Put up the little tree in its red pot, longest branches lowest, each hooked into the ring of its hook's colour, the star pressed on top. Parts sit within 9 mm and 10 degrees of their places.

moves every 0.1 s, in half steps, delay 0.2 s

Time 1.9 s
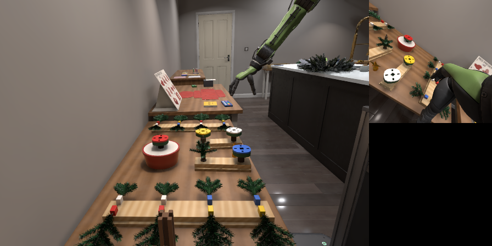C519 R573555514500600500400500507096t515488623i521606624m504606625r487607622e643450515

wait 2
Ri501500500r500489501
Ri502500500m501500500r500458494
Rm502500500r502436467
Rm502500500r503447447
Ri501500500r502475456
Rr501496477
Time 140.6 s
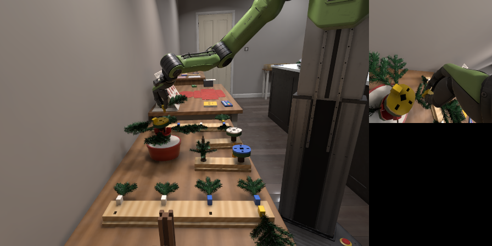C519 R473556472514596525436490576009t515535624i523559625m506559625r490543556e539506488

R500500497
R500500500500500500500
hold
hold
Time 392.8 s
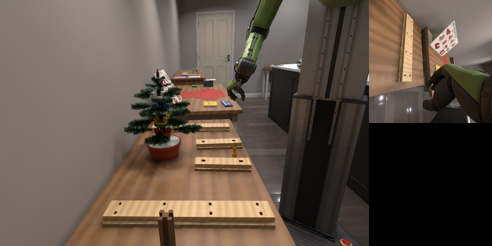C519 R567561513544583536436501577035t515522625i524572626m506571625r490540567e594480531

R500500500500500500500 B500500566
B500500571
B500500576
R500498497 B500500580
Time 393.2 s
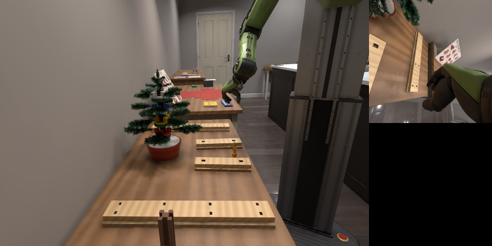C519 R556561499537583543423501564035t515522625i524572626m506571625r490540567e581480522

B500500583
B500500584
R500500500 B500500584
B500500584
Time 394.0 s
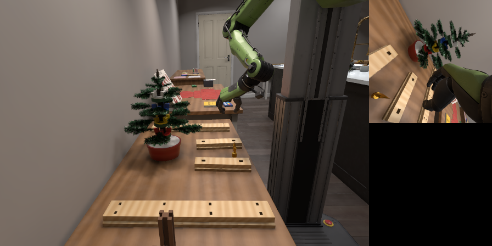C519 R543561456513583555402501521035t515522625i524572626m506571625r490540567e554480488

B500500561
B500500554
R500500503 B500500546
B500500537
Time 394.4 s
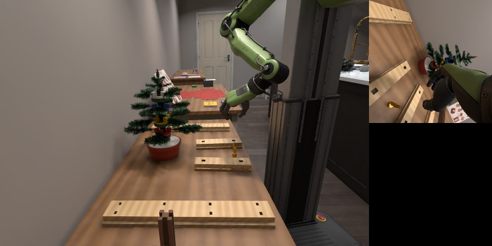C519 R543561438502582556400501502035t515522625i524572626m506571625r490540567e548480471

B500500527
B500500517
R500500503
hold
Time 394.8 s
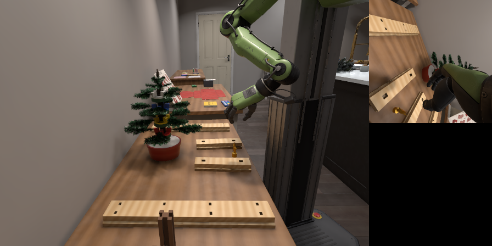C519 R545561428496583556400501492035t515522625i524572626m506571625r490540567e547480460

hold
hold
hold
hold
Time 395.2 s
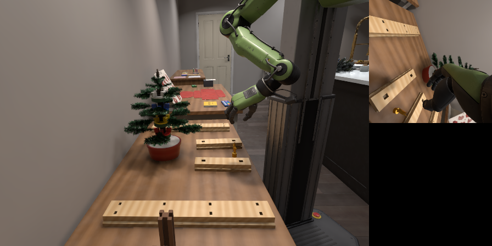C519 R545561428496583556400501492035t515522625i524572626m506571625r490540567e546480459

R500506500e500506500
R500520500e500520500
R500536500e500536500
R502548499e503546500
R502556499e504552499
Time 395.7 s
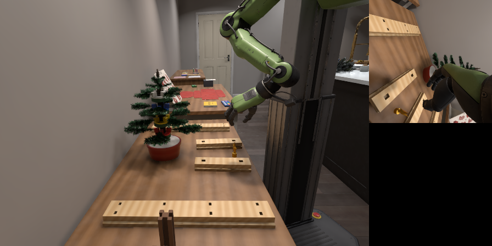C519 R545564428496583556400501492035t515522625i524572626m506571625r490540567e547481460

R503554500e504550499
R501550502e503548500
R501546502e500546500
R500546500e500546500
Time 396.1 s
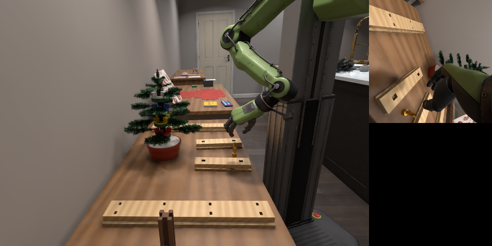C519 R545575428497582556400501492035t515522625i524572626m506571625r490540567e547492459

R502546499e500546500
R502546499e500546500
R501540502e498542501
R501528502e496534501
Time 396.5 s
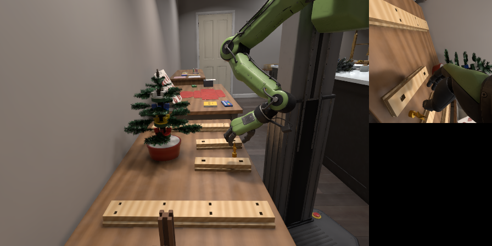C519 R545585428497583556400501492035t515522625i524572626m506571625r490540567e547502459

hold
hold
hold
hold
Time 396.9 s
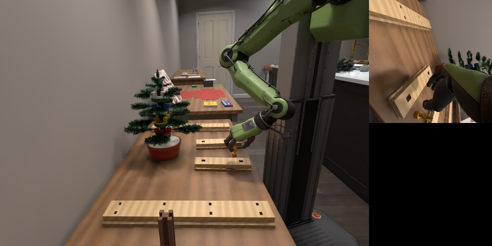C519 R545590428496583556400501492035t515522625i524572626m506571625r490540567e546509460

hold
R502502520501504502500
R506504543501510502500
R509504564500514503500
R511502570500516503500
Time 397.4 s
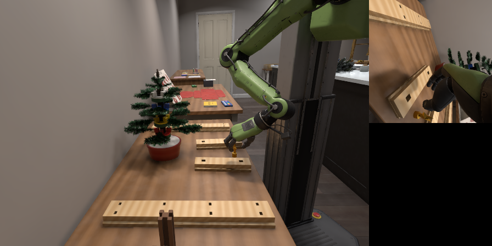C519 R545590430496582557400501493035t515522625i524572626m506571625r490540567e547508460

R510504569500516503500
R510508560500516503500
R508514549501514502500
R505516536501510502500
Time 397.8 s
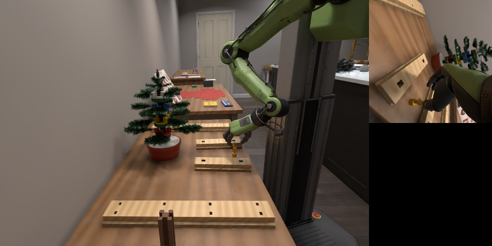C519 R547591443501582557400499504035t515522625i524572626m506571625r490540567e549504468

R502510520
hold
hold
hold
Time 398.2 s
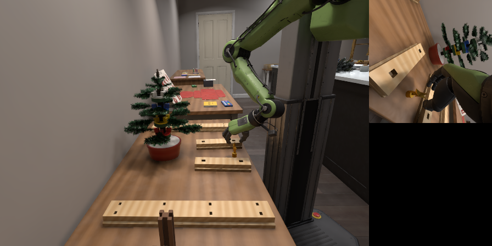C519 R549593451504582557401497511035t515522625i524572626m506571625r490540567e552504471

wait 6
R499500498
hold
hold
hold
R500518500502502499500
R500534500
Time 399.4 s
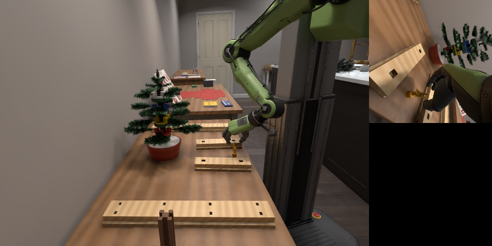C519 R548593451504582557401497511035t515522625i524572626m506571625r490540567e552504471

R500538500500504497500
R501530502500502497500t500506500i500494500m500495500
R501518502t500507500i500493500
R500506500i500493500m500495500
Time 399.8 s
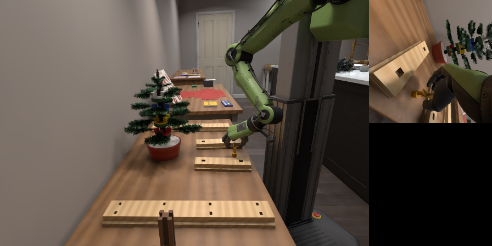C519 R548600451506582557401499513035t515522625i524572626m506571625r490540567e554507470

Rt500506500i500493500m500495500
Rt500505500i500493500m500495500
Rt500506500i500493500m500495500
Rt500506500i500493500m500494500
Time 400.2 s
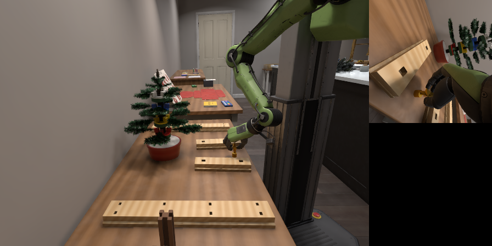C519 R549601451507581558401499513019t515530625i524563626m506565626r490540567e555508470

Rt500506500i500493500m500495500
Rt500502499i499495499m500494499
Rt500501499i499498499m500494500
Rt501513496i498493497m500496498r500500499
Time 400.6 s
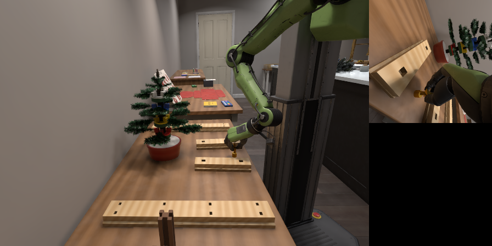C519 R549601451507581558401499513008t515535625i525556627m506559626r490540567e555508470

Rt502523492i498489496m500494496r500500497
R500498500t503531488i497486495m499491494
R500490500t504528488i496485494m499489494r500500497
R500478500500500503500t504526489r500500497
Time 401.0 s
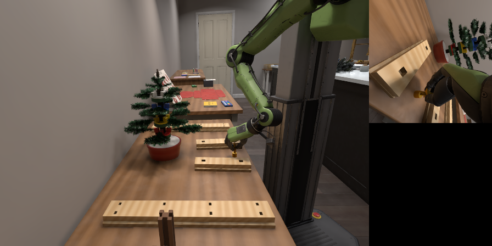C519 R549601451507581558401499513004t514536625i525555626m506557625r490540565e555508470

R503472500500498503500i496484493r500500497
R500472500r500500497
R487474498501494502500
R469476495504488502500r500501497
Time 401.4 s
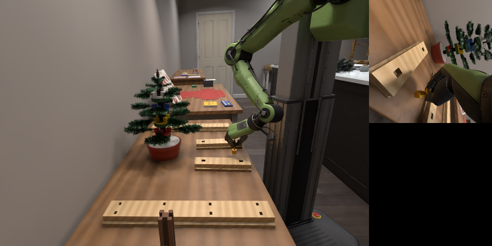C519 R549597451505582558401498512003t514538624i523555626m505556625r490540561e553506470

R447478482507478502500
R430478469510468499500
R413480459513462499500r500501498
R402486455517458498500
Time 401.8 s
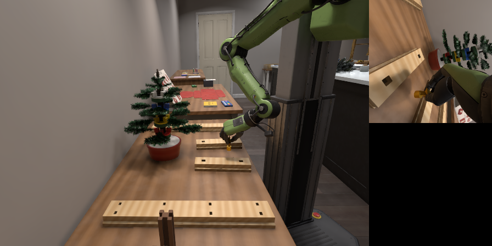C519 R540592449497580560400496500003t514538624i524555626m505556625r490541558e548502469

R397490449517454498500
R397492441514454495500r500501499
R404498433515452492500
R410502425513452491500
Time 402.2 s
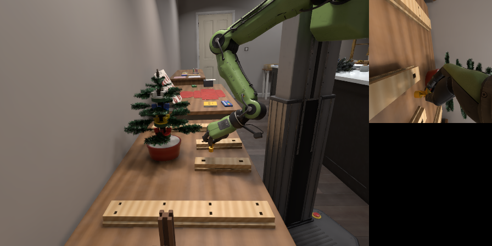C519 R519589439479573565405500469003t514538624i524555626m505556625r490542556e536496459

R416504417511452488500
R422502411508450488500
R428500406508450485500
R435500402508448485500
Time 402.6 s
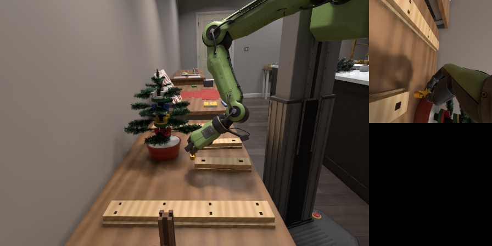C519 R500590423462569562422511439003t514538624i524555626m505556625r490543556e528490448

R443496399507448483500
R446492396505446485500
R450486395507444486500
R456480392507444486500
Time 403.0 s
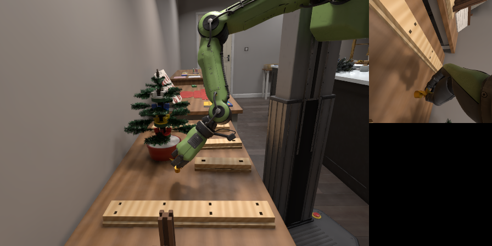C519 R486590403449571548451523416003t514538624i524555626m505556625r490543556e523484436

R464474393508442488500
R470472396506442489500
R478468399505444490500
R483464405504446489500
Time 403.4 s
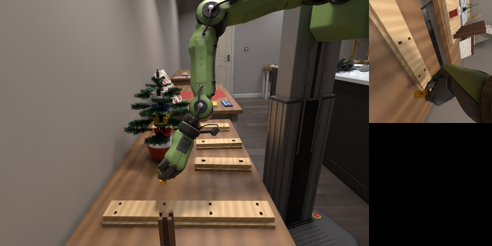C519 R477586380439574529492531405003t514538624i524555626m505556625r490543556e519478424

R490462416503448492500
R493460426502452493500
R497458433502456493500
R501456438500458494500
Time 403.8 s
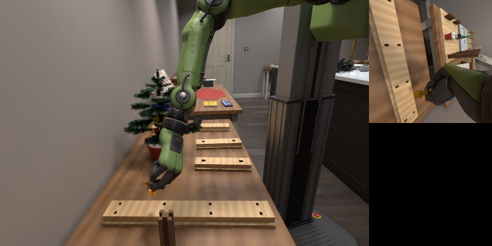C519 R473578361437577507530533411003t514538624i524555626m505556625r490543556e519473414

R504456441502458496500
R508454445500460497500
R508450448500460497500
R512446450500458497500
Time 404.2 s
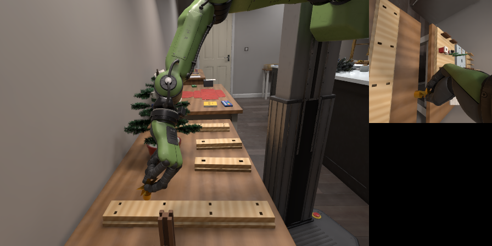C519 R474569347440580489557532425003t514538624i524555626m505556625r490543556e519469407

R513444451499458496500
R517440453499458496500
R520434453499456496500
R523430456500454497500
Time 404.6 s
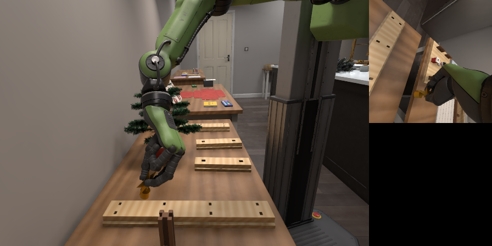C519 R476558336448581471578530445003t514538624i524555626m505556625r490543556e520465400

R524428460499454496500
R526430466497456497500
R524436473497462497500
R523446480497470497500
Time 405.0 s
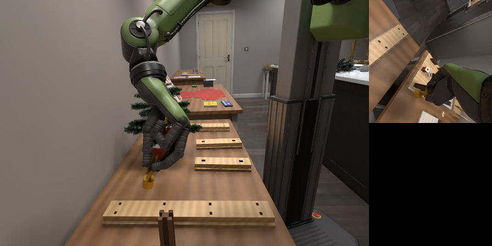C519 R481543326463582456592528473003t514538624i524555626m505556625r490543556e522460393

R515470490499482498500
hold
hold
R500500500
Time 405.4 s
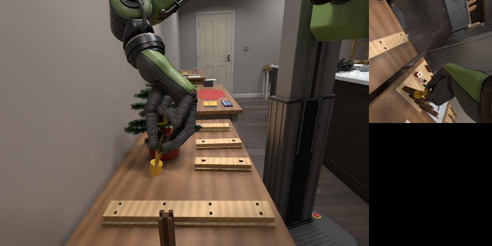C519 R485534322473581449596527491003t514538624i524555626m505556625r490543556e523457389

R500498500
R501488502e500490500
R501472502e500474500
R501458502e500460500
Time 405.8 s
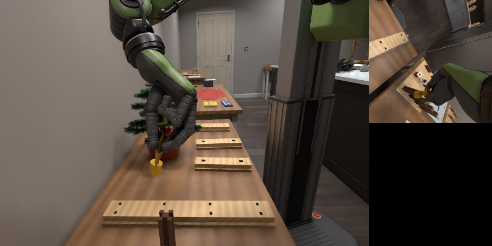C519 R485534322473581449596526491003t514538624i524555626m505556625r490543556e523456389

R501456502e500456500
R503464500e500464500
R503480500e500482500
R500494500
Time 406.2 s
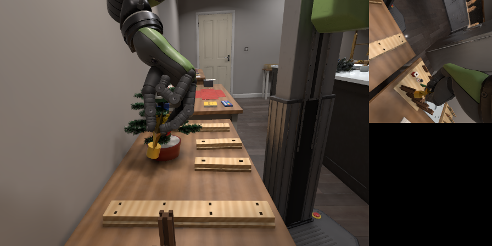C519 R485526322472581449596527491003t514538624i524555626m505556625r490543556e523449389

hold
hold
hold
hold
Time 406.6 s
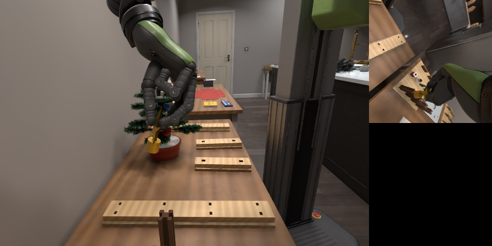C519 R485524322473581449596526491003t514538624i524555626m505556625r490543556e523447389

B500500497
B500500489
B500500478
R498500504 B500500466
B500500456
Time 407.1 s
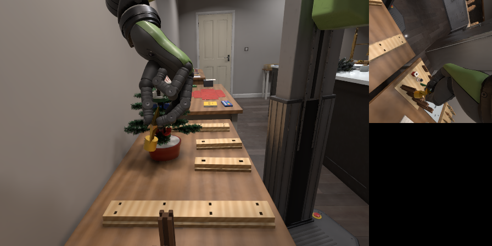C519 R483524325471581450596527489003t514538624i524555626m505556625r490543556e523447390

B500500447
R500498503 B500500440
R500498503 B500500433
B500500427
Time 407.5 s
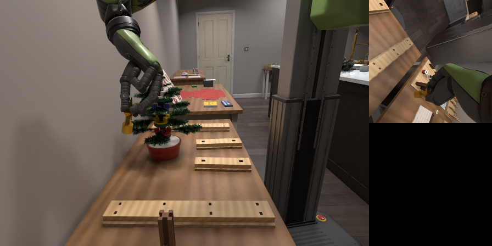C519 R468524347465582454593526476003t514538624i524555626m505556625r490543556e516447404

B500500422
R500500503500502500500 B500500419
B500500418
B500500417
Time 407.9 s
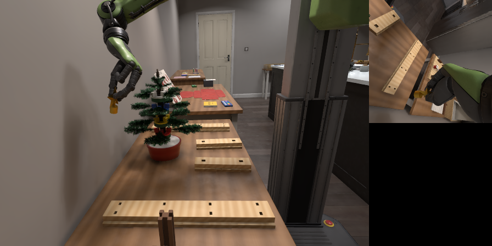C519 R449524387456582462586526457003t514538624i524555626m505556625r490543556e509447431

R502498499 B500500418
B500500420
B500500425
B500500430
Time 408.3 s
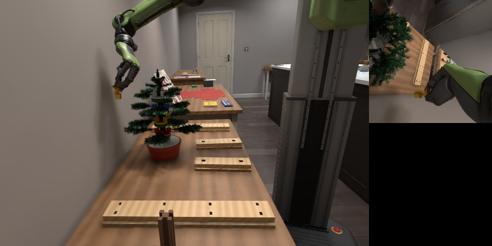C519 R439524434448582474573526437003t514538624i524555626m505556625r490543556e508447462

B500500437
B500500444
R500498497 B500500453
B500500462
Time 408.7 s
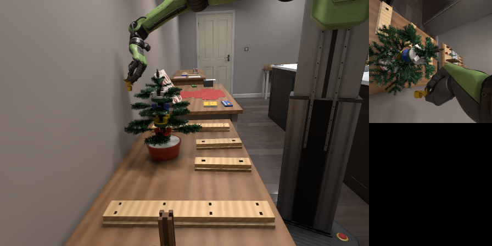C519 R440524473444582485559526424003t514538624i524555626m505556625r490543556e514447489

R500500494 B500500472
R500500494 B500500483
R500498494
hold
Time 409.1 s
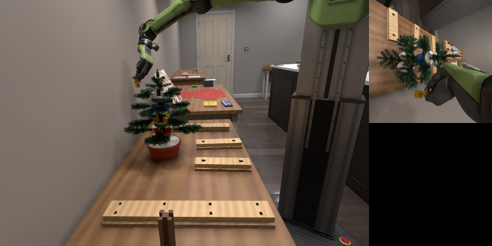C519 R444524493443582491551526418003t514538624i524555626m505556625r490543556e519447503

hold
hold
hold
R503498497500498500500t505525489i496483492m500490495
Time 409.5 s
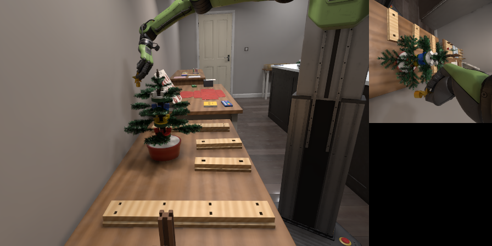C519 R444524494443582491550526418003t514538624i524555626m505556625r490543556e520447504

R508486482497488497500
R514472464496476495500
R523456450493464492500
R532448445492456491500
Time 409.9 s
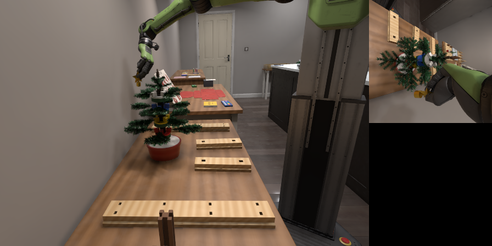C519 R445523491445582487555524420003t514538624i524555626m506556625r490543556e519446503

R539442442488452489500
R546438441487448488500
R550438445487448485500
R554440450487450485500
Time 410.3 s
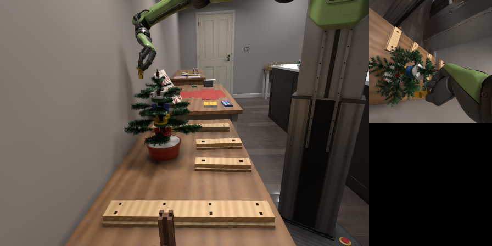C519 R452512479458584465579515441003t514538624i524555626m506556625r490543556e517442498

R552452459487456485500
R547466469489462488500
R541482477491470489500
R532490482494478490500
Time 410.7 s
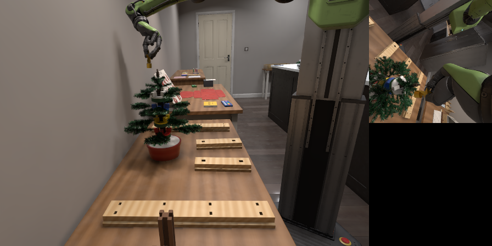C519 R463500468481583447595502470003t514538624i524555626m506556625r490543556e514438492

R520496490496488493500
hold
hold
hold
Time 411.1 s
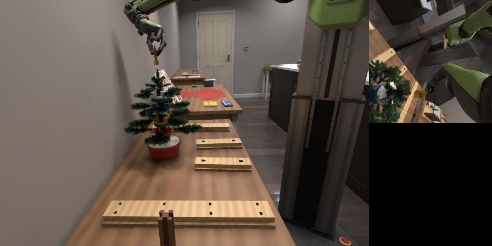C519 R469499465494581442599496484003t514538624i524555626m506556625r490543556e514437490

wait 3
R500512503503502500500
R501520507504504502500
R501520507
R501512502
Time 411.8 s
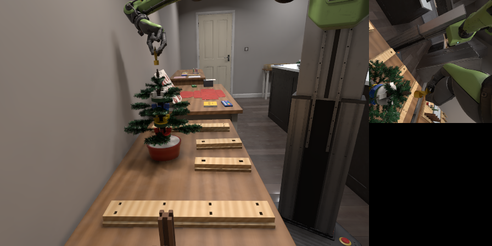C519 R469499465493582443598496483003t514538624i524555626m506556625r490543556e514437490

R502512499
R502512499501502502500
R502510499
hold
